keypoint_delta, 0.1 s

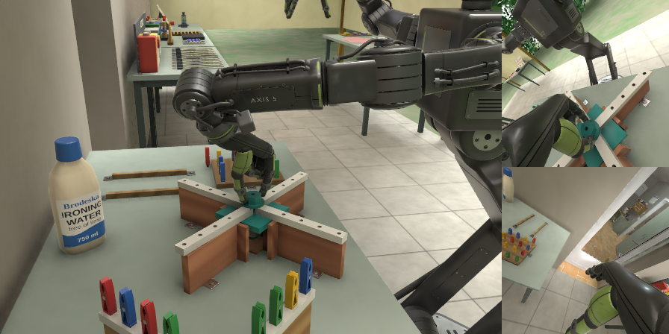R 175 81 1443, 0 100 0, -100 0 1, 96, tips 15 -12 123, 21 106 124, 4 106 125, -13 107 122, -28 104 102. L 5 354 745, 0 100 -1, -77 -1 -63, 16, tips 13 -26 124, 15 -69 126, 7 -46 62, -10 -43 56, -22 -41 51. Base. Camera 464, 0 38 93, 100 0 0

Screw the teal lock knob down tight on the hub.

R500500499500500501500500501t500500500 L500500500494500496505500505t500506500i500494500m500500501r500500501l500500501 B500500500
